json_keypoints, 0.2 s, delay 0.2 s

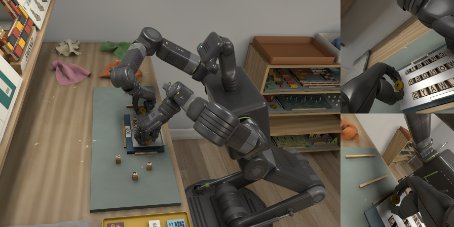R 434 -100 67, 0 0 -100, -89 -46 0, 28, tips 15 25 124, 24 68 125, 6 68 125, -10 40 66, -22 39 59. L 436 88 67, 0 0 -100, -99 -14 0, 26, tips 15 -26 124, 24 -66 125, 6 -68 125, -10 -40 66, -21 -39 59. Base. Camera 592 1049 894, -19 -79 -58, -98 18 8
{"right": {"points": [434.0, -99.2, 187.2, 455.4, -88.6, 67.1, 412.7, -110.9, 67.2], "thumb": [15.4, 24.8, 124.1], "index": [23.7, 67.7, 125.5], "middle": [6.1, 68.3, 125.0], "ring": [-9.8, 40.5, 66.0], "little": [-21.6, 38.8, 59.4]}, "left": {"points": [436.4, 88.7, 187.4, 413.2, 85.2, 67.5, 459.2, 91.6, 67.4], "thumb": [15.0, -25.6, 124.3], "index": [24.2, -66.4, 125.2], "middle": [6.3, -67.6, 125.2], "ring": [-9.9, -39.9, 65.8], "little": [-21.1, -38.8, 59.4]}, "base": [0.0, 0.0, 0.000]}

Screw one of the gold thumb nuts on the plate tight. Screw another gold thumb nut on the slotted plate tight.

{"right": {"points": [433.8, -98.5, 187.7, 447.4, -93.7, 67.6, 420.0, -104.4, 67.7], "thumb": [15.4, 24.7, 124.3], "index": [23.8, 64.7, 125.6], "middle": [6.1, 62.4, 125.0], "ring": [-9.9, 40.2, 65.2], "little": [-21.4, 38.8, 59.4]}, "left": {"points": [436.7, 89.1, 187.6, 416.5, 87.6, 67.7, 456.4, 90.1, 67.6], "thumb": [15.1, -31.2, 123.5], "index": [23.3, -62.0, 124.5], "middle": [6.3, -63.7, 124.4], "ring": [-10.0, -40.2, 65.5], "little": [-20.8, -39.1, 59.4]}, "base": [-0.1, 0.0, 0.000]}
